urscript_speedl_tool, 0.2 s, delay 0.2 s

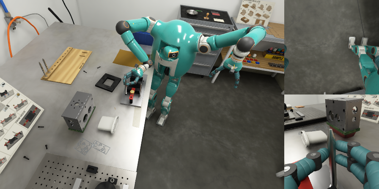R -47 773 780, -62 17 -77, -78 1 63, 7, tips 0 -12 145, 12 12 147, -12 12 146. L 527 612 686, 0 100 -1, -87 0 50, 126, tips 0 75 145, 12 -74 147, -12 -74 147. Base. Camera 1804, 6 75 66, 100 -8 0

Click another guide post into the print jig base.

speedl(in_tool([-0.027, -0.002, 0.004, 0.00, 0.00, 0.00]), a=5) # right
rq_move(255) # right
set_thumb([0.000, 0.000, 0.000]) # right
set_index([0.000, 0.000, 0.000]) # right
set_middle([0.000, 0.000, 0.000]) # right
speedl(in_tool([0.000, 0.000, 0.000, 0.00, 0.00, 0.00]), a=5) # left
rq_move(0) # left
set_thumb([0.000, 0.000, 0.000]) # left
set_index([0.000, 0.000, 0.000]) # left
set_middle([0.000, 0.000, 0.000]) # left
set_base([0.000, 0.000, 0.00])
